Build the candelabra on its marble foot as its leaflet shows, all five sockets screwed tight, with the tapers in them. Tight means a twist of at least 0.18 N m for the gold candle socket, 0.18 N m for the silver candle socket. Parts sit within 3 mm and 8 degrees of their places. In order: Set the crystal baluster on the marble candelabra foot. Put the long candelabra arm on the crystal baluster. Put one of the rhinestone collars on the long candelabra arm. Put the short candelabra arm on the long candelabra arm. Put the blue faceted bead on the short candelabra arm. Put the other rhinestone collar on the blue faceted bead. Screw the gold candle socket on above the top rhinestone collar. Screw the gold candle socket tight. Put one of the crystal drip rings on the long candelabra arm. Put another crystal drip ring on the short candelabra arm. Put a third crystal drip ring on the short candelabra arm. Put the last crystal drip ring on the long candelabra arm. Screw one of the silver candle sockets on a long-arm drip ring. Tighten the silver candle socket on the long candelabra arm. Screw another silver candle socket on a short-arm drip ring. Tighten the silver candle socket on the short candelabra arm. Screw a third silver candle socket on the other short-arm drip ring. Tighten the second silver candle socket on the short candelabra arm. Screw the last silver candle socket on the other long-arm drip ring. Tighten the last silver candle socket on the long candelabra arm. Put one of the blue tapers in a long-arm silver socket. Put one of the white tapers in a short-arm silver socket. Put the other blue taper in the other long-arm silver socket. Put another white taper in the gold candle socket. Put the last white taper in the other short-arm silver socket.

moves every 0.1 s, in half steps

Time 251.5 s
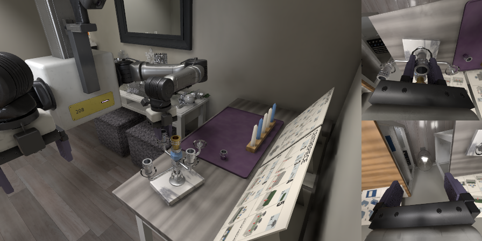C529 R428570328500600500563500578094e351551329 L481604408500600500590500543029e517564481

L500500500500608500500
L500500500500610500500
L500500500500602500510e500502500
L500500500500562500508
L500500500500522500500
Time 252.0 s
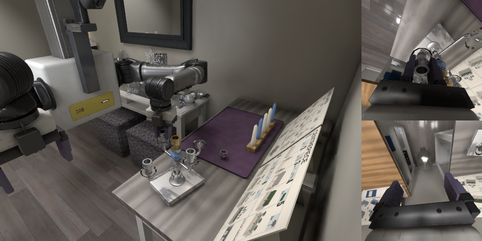C529 R428570328500600500563500578094e351551329 L481604408500600500594500465029e517565481

hold
hold
hold
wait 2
L500500500500454500500
L500500500500408500500
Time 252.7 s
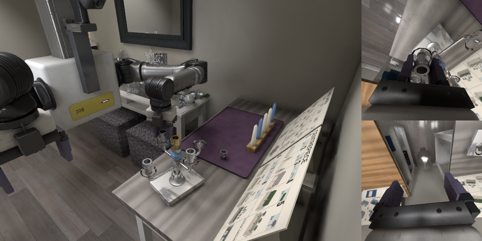C529 R428570328500600500563500578094e351551329 L481604408500600500595500469037e517565481

L500500500500394500500
L500500500500392500500
L500500500500390500500e501490502
L500500500500392500500
L500500500500392500500
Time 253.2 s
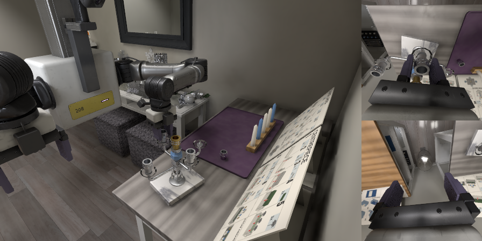C529 R428570328500600500562500578094e351550329 L481604408501600500569500572037e517563481

L500502500501392502500e498488501
L500500500500392500500
L500498500500392500500
L500498500500392500500
L500500500500392500500
